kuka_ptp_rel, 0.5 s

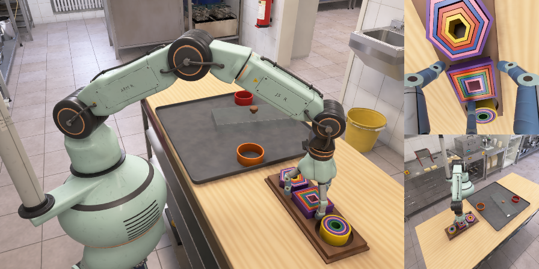R joints 149 61 64 4 62 9, -584 -332 45, -1 0 -100, -94 -33 0, 106, tips 0 -62 147, 53 30 147, -53 30 147. Torso joints 272. Base. Camera -838 340 705, 58 -59 -56, -72 -70 -1

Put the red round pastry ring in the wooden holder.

PTP_REL {A1 -1.22, A2 -4.40, A3 0.63, A4 -0.01, A5 3.66, A6 1.46}
GRIP(93.6)
SET_thumb({thumb_x 0.0, thumb_y 7.6, thumb_z 0.1})
SET_index({index_x -7.3, index_y -3.2, index_z 0.1})
SET_middle({middle_x 4.8, middle_y -2.4, middle_z 0.1})
